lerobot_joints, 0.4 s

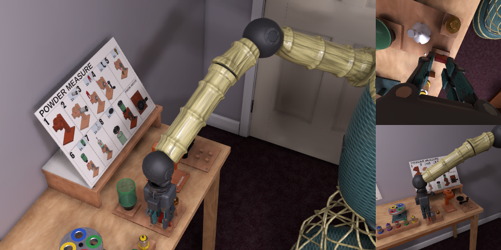R joints 120 -18 52 69 -41 -63 -14, 707 361 70, -1 1 -100, -98 19 1, 28. Torso joints 550. Base. Camera 415 1183 1320, 18 -69 -70, -97 -25 0
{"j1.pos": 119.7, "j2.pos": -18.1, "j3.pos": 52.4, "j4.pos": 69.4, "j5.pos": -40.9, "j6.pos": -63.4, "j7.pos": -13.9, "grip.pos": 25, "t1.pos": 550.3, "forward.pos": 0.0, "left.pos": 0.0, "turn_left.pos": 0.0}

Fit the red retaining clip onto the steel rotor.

{"j1.pos": 120.1, "j2.pos": -18.0, "j3.pos": 52.6, "j4.pos": 69.3, "j5.pos": -40.6, "j6.pos": -63.8, "j7.pos": -14.0, "grip.pos": 16, "t1.pos": 550.4, "forward.pos": -0.2, "left.pos": 0.0, "turn_left.pos": 0.0}
